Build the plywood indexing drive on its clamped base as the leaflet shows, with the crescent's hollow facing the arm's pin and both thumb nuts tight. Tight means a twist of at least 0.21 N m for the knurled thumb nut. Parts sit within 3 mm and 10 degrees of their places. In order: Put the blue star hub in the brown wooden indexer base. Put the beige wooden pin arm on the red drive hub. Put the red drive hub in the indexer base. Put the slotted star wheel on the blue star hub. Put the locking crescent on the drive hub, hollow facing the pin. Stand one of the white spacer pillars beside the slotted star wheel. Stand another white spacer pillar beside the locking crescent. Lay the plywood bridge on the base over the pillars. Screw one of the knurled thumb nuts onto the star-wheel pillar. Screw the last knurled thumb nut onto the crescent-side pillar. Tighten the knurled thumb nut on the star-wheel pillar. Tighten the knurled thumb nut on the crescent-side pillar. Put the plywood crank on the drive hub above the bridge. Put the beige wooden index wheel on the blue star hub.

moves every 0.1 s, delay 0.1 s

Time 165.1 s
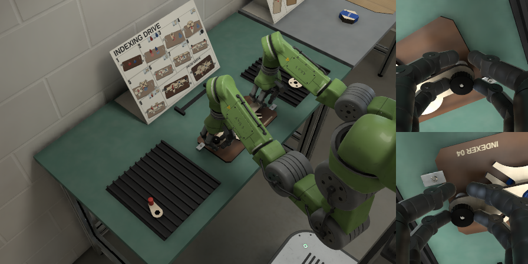C552 R558767499500600500417500444002t518490643i518508642m482520646r482480646e617722452 L513767451500600500404499471000t519510643i518494642m482480646r482520646e556720388

R496498497501533500500t500510494i500485491 L495499498500534500500t500491495i500513493m500530485r500470485
R495499498500535500500t500504498i500494497m500474488r500526488 L495498499500534500500t500498499i500503499m500521491r500479491
R495498498500535500500t500497501i500503502m500483494r500517494 L495498500500534500500t500505502i500493504m500511497r500489497
R496498499500535500500t500490504i500513505m500494498r500507498 L496499501500534500500t500511504i500485506m500503500r500498500
R496499499500535501500t500489504i500516505m500497499r500503499 L496499501500535500500m500503499
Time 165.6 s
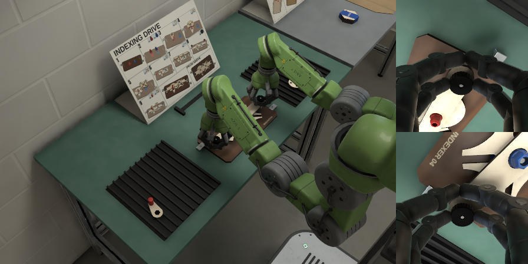C552 R555767499500600500400500502000t518491642i518505641m482520646r482480646e614725453 L510767451500600500406500533001t519511643i518494642m482479646r482520646e554722389

R496499498500535501500t500495502i500507502m500491497r500509497 L496499500500535501500t500498499i500503498m500516494r500485495
R496499500500534500500t500510496i500487494m500477491r500523491e494502504 L496499501501534501500t500484492i500522488m500529486r500472487
R496499502500534500500t500521490i500471485m500464482r500535482e495497504 L497499502500534500500t500479490i500529484m500535482r500465482
R496499503500534500500 L497499503500534500500t500486493i500519489
R497499502500535500500t500510494i500486492e496499504 L496499503500535501500t500495498i500507497m500526488r500474488
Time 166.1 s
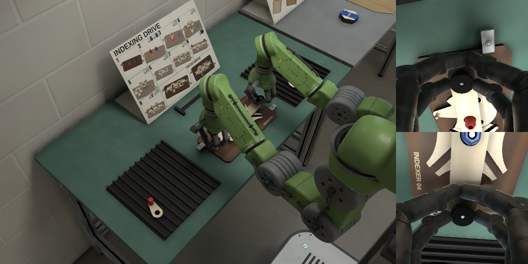C552 R553767500500600500422500562000t518493641i518504639m482520646r482481646e612727455 L509767453500600500445500583000t519508641i518497639m482481646r482519646e552725392

R497499502500535500500t500504498i500495498m500473488r500526488 L496499502500535501500t499502501i500498502m500517494r500484494
R497499502500535500500t500497501i500504502m500482493r500517493 L496499502500535500500t500509503i500489505m500507498r500494498
R495499501500534501500t500490503i500513505m500493498r500506498 L498499503500534500500t500511503i500485505m500503499r500499499
R496499502501532501500t500488504i500516506m500498500r500502500 L498499503500532500500t500504501i500493502m500509497r500493497
R497499501500520500500t500495502i500507503m500491497r500509497 L498499501500520500500t500490496i500512494m500523491r500479491
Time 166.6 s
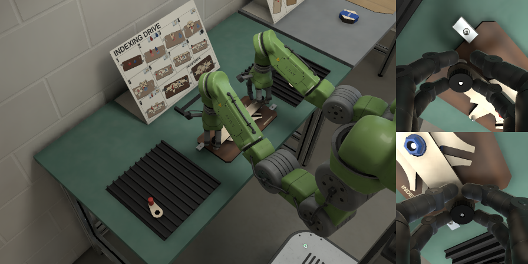C552 R552767502500600500475500597008t518487643i518511642m482520646r482480646e610728457 L508767455500600500506500600015t519517644i518486644m482479646r482520646e551728395

R500500499500507500500t500510496i500487494m500477490r500523490 Lt500479490i500528485m500535482r500466483
Rt500521490i500472485m500465482r500535482
R501499499t500518491m500465482r500535482 Lt500492496i500512493m500530485r500469485
R500499499t500510495i500486492 L500499499t500499499i500502499m500521491r500478491
Rt500503499i500496499m500474489r500526489 Lt500506502i500493503m500512496r500488496
Rt500496502i500505503m500483494r500516494 Lt500512504i500484506m500502500r500498500
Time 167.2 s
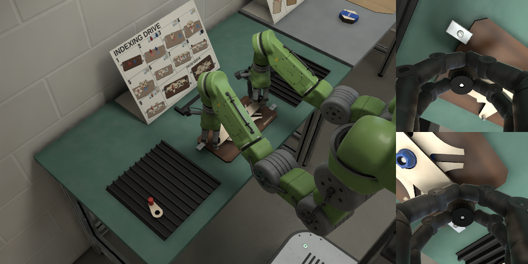C552 R551767503500600500486500599000t518493641i518503639m482520646r482481645e609729457 L508767456500600500517500598000t519508641i518497639m482481646r482520645e550728395

Rt500489504i500514506m500493498r500506499 Lt500510504i500486506
Rt500488504i500516505m500497499r500503499 Lt500496499i500504498m500517494r500483494
Rt500497501i500505502m500489497r500511497 L500500499500501500500t500482492i500524488m500531485r500470486
Rt500512495i500485493m500475490r500525490 Lt500479490i500529484m500535482r500465482
Rt500522490i500471485m500464482r500536482 Lt500487493i500518489
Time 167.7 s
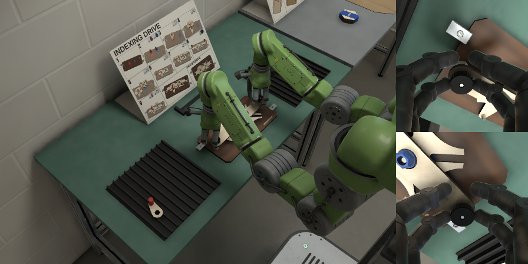C552 R551767503500600500486500599019t518482645i518517644m482521646r482480646e609729457 L508767456500600500518500598000t519510642i518494641m482481646r482520646e550728396

Rt500517492i500476487 Lt500496498i500506497m500525489r500475489
Rt500509495i500486492r500534482 Lt500503501i500497502m500516494r500484494
Rt500502498i500495498m500474488r500526488 Lt500509504i500487506m500506499r500494499
Rt500496501i500505502m500483494r500516494 Lt500511504i500485506m500502500r500498500
Rt500489504i500514506m500493498r500506498 Lt500503501i500495502m500510497r500490497
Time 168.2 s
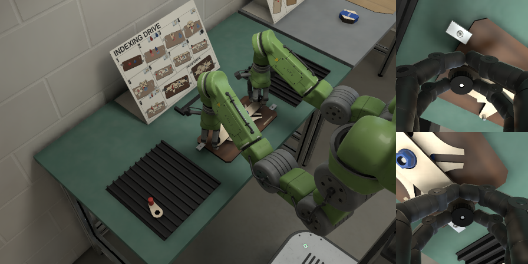C552 R551767503500600500486500599000t518493641i518504639m482520646r482481646e609729457 L508767456500600500518500598002t519512643i518494641m482480646r482520646e550728396

Rt500488504i500517506m500497499r500503499 Lt500489495i500515493m500524490r500476490
Rt500497502i500505502m500489497r500511497 Lt500478490i500529484m500535482r500465482
Rt500512496i500485493m500475490r500525490 Lt500483492i500524486m500534482
Rt500522490i500471484m500464481r500536481 Lt500493497i500511494m500530486r500470486
Ri500476487 Lt500499500i500502500m500521492r500479492
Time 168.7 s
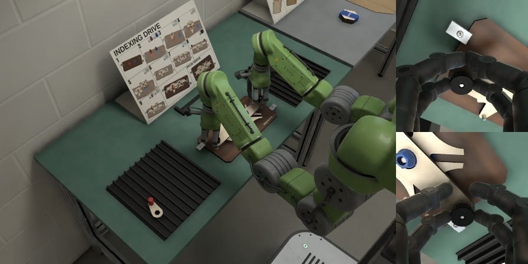C552 R551767503500600500486500599010t518486644i518512643m482520646r482480646e609729457 L508767456500600500518500598000t519508641i518497639m482481646r482519646e550728396

Rt500509495i500486493m500465482r500534482 Lt500506502i500492503m500511496r500489496
Rt500502499i500496499m500474489r500526489 Lt500512504i500484506m500502500r500498500
Rt500496502i500505503m500483494r500516494 Lm500503499
Rt500489503i500514505m500494498r500506498 Lt500496499i500505498m500517494r500483494
Rt500488504i500517506m500497499r500503499 Lt500482492i500524487m500530485r500470485
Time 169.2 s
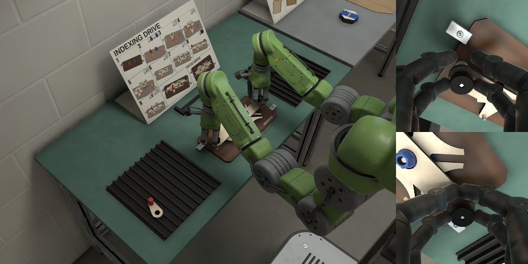C552 R551767503500600500486500599000t518491642i518504640m482520646r482480646e609729457 L507767456500600500518500598018t519518645i518484645m482479646r482521646e550728396

Rt500497501i500505502m500489497r500511497 Lt500479490i500529484m500535482r500465482
Rt500512496i500485494m500475490r500525490 Li500518489m500534482
Rt500522490i500471485m500465482r500535482 Lt500495498i500507497m500526489r500474489
Rt500514493i500480489m500470485r500530485 Lt500499499i500502499m500522491r500478491
Rt500494501i500504501m500486494r500514494 Lt500510503i500489504m500509497r500491497
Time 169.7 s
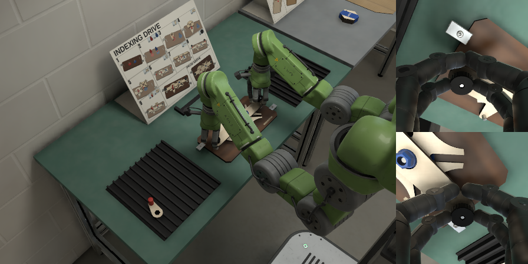C552 R551767503500600500486500599000t518493641i518504640m482520646r482481646e609729457 L507767456500600500518500598000t519508641i518497639m482481646r482520646e550728396

Rt500480505i500522507m500504500r500495500 L501499499t500521505i500475507m500494501r500506501
Rt500476506i500528508m500510501r500490501 Lt500522505i500473507m500490501r500510501
Rt500483504m500511501r500489501 Lt500514502m500489501r500511501
Ri500511501 Lr500507500
R501499499i500503500m500503500r500497500 Lt499500500i500497500m500497500r500502500
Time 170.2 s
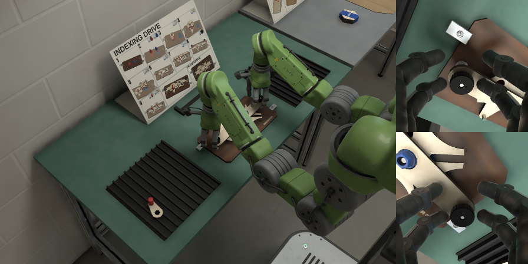C552 R551767503500600500486500599041t518470646i518528647m482528646r482473646e609729457 L508767456500600500518500598043t519531647i518472647m482473647r482528647e550728396

hold
Rm500499500 Lt500499500i500501500
Rt500501500i500499500 Li500501500
Lt500499500
hold
Li500501500m500501500
R502499499500493500500t500505500i500495500m500495500r500505500 L501499498501492500500t500495500i500505500m500505500r500495500
R504499497500482500500 L503500496501481500500
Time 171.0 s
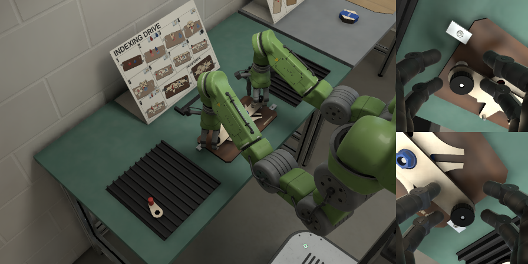C552 R551767503500600500485500599044t518470647i518530647m482530647r482470646e609729457 L508767456500600500516500599044t518530646i518470647m482470647r482530647e550728396

R506500497500469500500t500505500i500495500m500495500r500505500 L506500495500469500500t500495500i500505500m500505500r500495500
R508500497500459499500t500505500i500495500m500495500r500505500 L507500496500459500500t500496500i500505500m500505500r500495500
R508500500500453500500t500503499i500495499m500496499r500504499e506489497 L508500498500453500500t500494498i500510497m500510497r500491497e502497498
R508500502500449500500t500509497i500486496m500487496r500513496 L508500500500449500500t500498500i500503500m500502500r500498500
R506500503500448500500t500502500i500498500m500498500r500502500 L507500501500448500500t500496499i500507498m500507498r500494498
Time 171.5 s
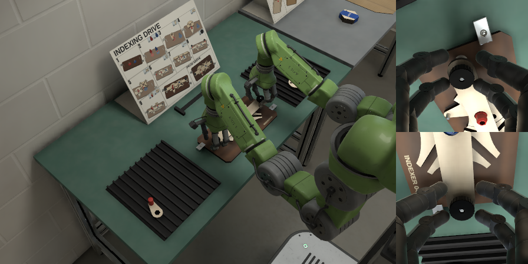C552 R554767502500600500424500566028t518478646i518522646m482522646r482478646e612726456 L511767454500600500448500586025t518521645i518480645m482480645r482520645e552727393

R503501502500447500500t500505499i500493498m500493498r500507498 L504501500500447500500t500491497i500513496m500513496r500488496
R501499501501449500500t500496502i500506502m500505502r500495502 L501499501500449500500t500501501i500497501m500498501r500502501
R501499500501451500500 L501499500500451499500i500493502
R501499499500464500500 L501499499500464500500i500490503m500490503
R501499499500484499500 L500499498500484500500i500496501m500496501
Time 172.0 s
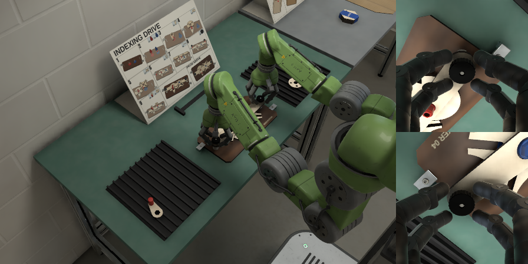C552 R556768503500600500403500477026t518479647i518520646m482520646r482479646e614722455 L512768455500600500400500508024t518520646i518480646m482480646r482520646e554722392

Lt500501500
hold
Rt500501500i500499500 Lt500499500m500501500
R500500499500501501500t500506500i500495500m500496500r500504500 L501500500500501500500t500495500i500505500m500505500r500496500
R500500499500503501500 L501500500500503500500
R501499499500505500500t500506500i500495500m500495500r500504500 L501500499500505501500t500495500i500505500m500505500r500495500
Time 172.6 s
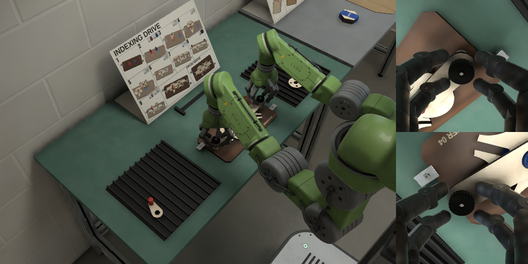C552 R555768503500600500405500470025t518480647i518520647m482521646r482479646e614721455 L512768455500600500400500501025t518520647i518479647m482479647r482521646e554721392

R501499499500505500500t500506500i500495500m500495500r500504500 L501499499500505501500t500495500i500505500m500505500r500495500
R500499499500503500500t500505500i500495500m500495500r500504500 L501499499500503500500t500495500i500505500m500505500r500496500
Rt500506500i500495500m500495500r500504500 Lt500495500i500505500m500505500r500495500
Rt500506500i500495500m500495500r500504500 Lt500495500i500505500m500505500r500495500
Rt500500499i500495500m500495500r500504500 Lt500499500i500505500m500505500r500495500
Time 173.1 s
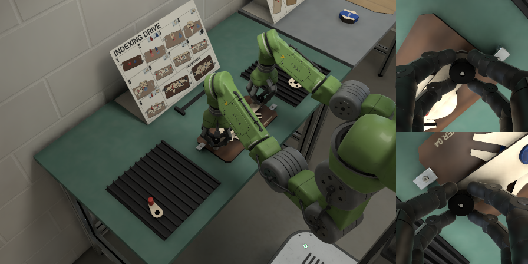C552 R555768503500600500403500476008t519488647i518513647m482513646r482485646e614721455 L512768455500600500400500507010t518512647i518487647m482487647r482514646e554721392

Ri500495500m500495500r500504500 Lt500501500i500506500m500506500r500495500
Ri500494500m500500499r500505500 Li500506500m500500499r500495500
Rm500501500r500505500 Li500507499r500494499
Ri500495499r500506500 Lt500498499i500504498m500503499r500495499
Rr500507499 Lt500488495i500517491m500518492r500484492
Rt500501500i500495498m500497499r500505498 Lt500480490i500530482m500530484r500471483
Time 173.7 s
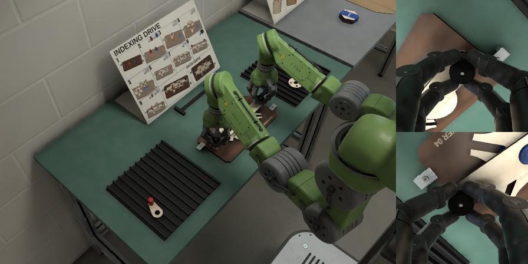C552 R555768503500600500403500476004t519488646i518508648m482512647r482489648e614721455 L512768455500600500400500507005t518512647i518491648m482490647r482510648e554721392

Rt500511495i500480490m500483492r500518490 Lt500475486i500537475m500536477r500464476
Rt500520490i500468481m500471484r500530482 Lt500477487i500535477r500466477
Rt500524487i500462474m500467479r500536476 Li500534477
Ri500464475 L499498499501503500500t499487492
Ri500464475m500469480 L499498499501507500500i500535476m500532478r500466477
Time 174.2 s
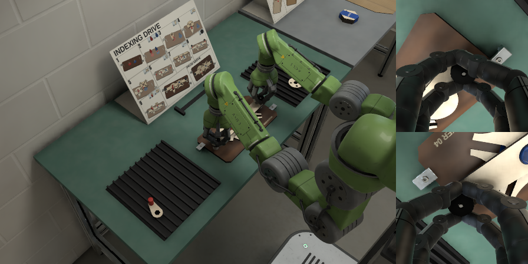C552 R555768503500600500403500476000t520495644i518505647m482505645r482493646e614722455 L512768455500600500400500507000t520499641i518494646m482496645r482507646e554721392

Rr500534478 L499498498500509500500
L499498499500510501500
Rm500470480r500535477 L498499499500510501500
L498499498500509500500
R502499499m500470480 L498499498500509500500i500538474
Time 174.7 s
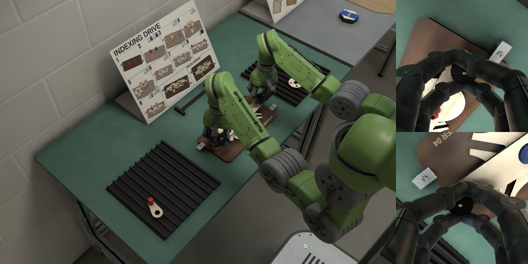C552 R555768503500600500403500476000t520500641i518506647m482504644r482493646e613722455 L513768455500600500403500523000t521497640i518492647m482497645r482507646e554722392

Ri500463474 L498499499500510501500
L498499499501510501500m500530479r500468478
Ri500462473 L497499499501510500500
L497499499500510500500
L497499499500510500500m500528480
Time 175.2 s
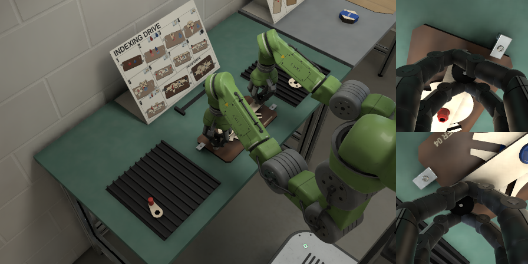C552 R555768503500600500403500476000t520500641i518507648m482505645r482494646e613721455 L513768455500600500408500539000t521496640i518491647m482500644r482506646e554723392

L497499499501511500500r500466477
L497499499501511500500m500528480
Ri500461473 L497499500500509500500
Ri500462473 L497499500500506500500t497490494
L497499500500504501500i500541473
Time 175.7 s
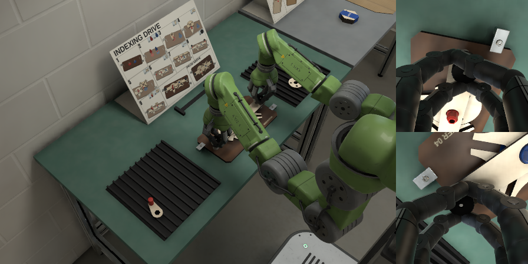C552 R555768503500600500403500476000t520500641i518507648m482505645r482494646e613721455 L513768455500600500415500553000t521495639i518490648m482501643r482507647e554724392

L497499500500504501500
L497499500500504500500r500464476
L497499500501504500500
L498499500501506500500m500528480r500463475
L498500500500509500500
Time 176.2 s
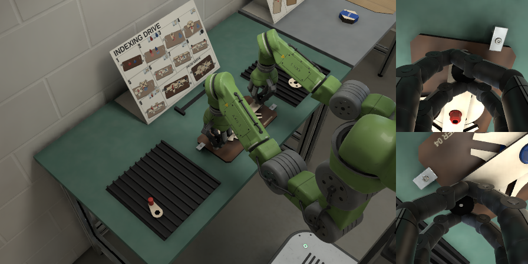C552 R555768503500600500403500476000t520500641i518507648m482505645r482494646e613721455 L513768455500600500419500558000t521495640i518489648m482501643r482508647e554724392

L497500500500510500500
L498500500500510500500
L498500500500511500500t498491494
L498500500500511500500
L498500501500509500500
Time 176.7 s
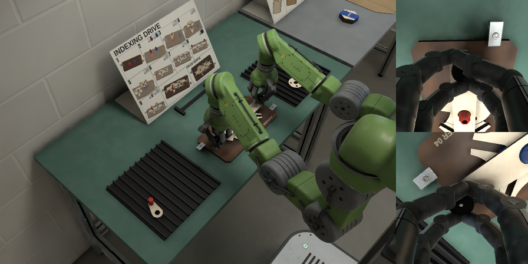C552 R555768503500600500403500476000t520500641i518507648m482505645r482494646e613721455 L513768454500600500430500571000t521494640i518489648m482502643r482510648e554725392

L498501501500506500500r500460473
L498501500501505500500
L498501500501505500500
L498501500500504500500t497491494m500526481
L498501500500504500500
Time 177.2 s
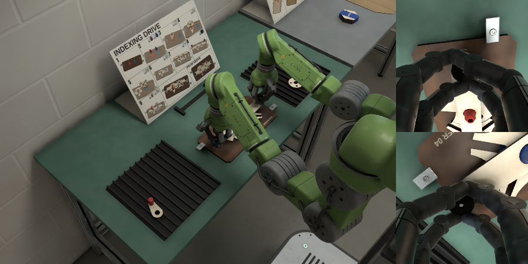C552 R555768503500600500403500476000t520500641i518507648m482505645r482494646e613721455 L513767455499600500436499577000t521494640i518489648m482503643r482510648e554725392

L498501500500506500500
L498502500500508500500
L498502500500510500500
L498502499500510500500i500542472
L499502499500507499500
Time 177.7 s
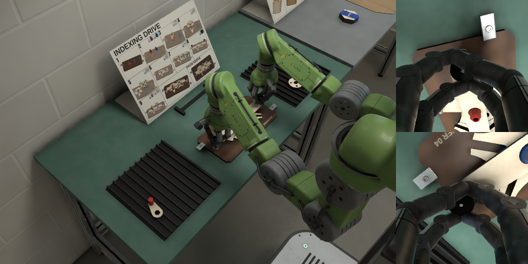C552 R555768503500600500403500476000t520500641i518507648m482505645r482494646e613721455 L512767455499600500446500584000t521494640i518489648m482503643r482510648e554725393

L499502499500504499500
hold
hold
R500500499 L500500499500500500500
hold
hold
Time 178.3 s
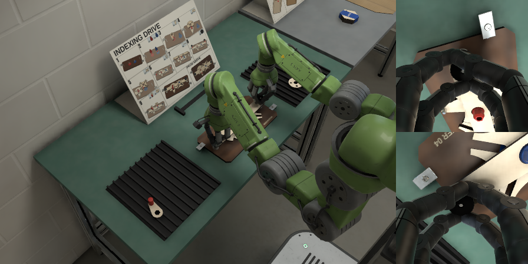C552 R555768503500600500403500476000t520500641i518507648m482505645r482494646e613721455 L513767455500600500449500586000t521495640i518489648m482503643r482511648e554725393

hold
L500500499500500500500
hold
Rt498513492i500463473r500534477 Li500542473m500525481r500460473
Rt498512492m500471480 Lt497491493i500541473m500524481r500461473
Rt498511492i500464474r500533477 L500499499500500500500
Ri500465474 Lt498492492i500540473m500523481r500462473
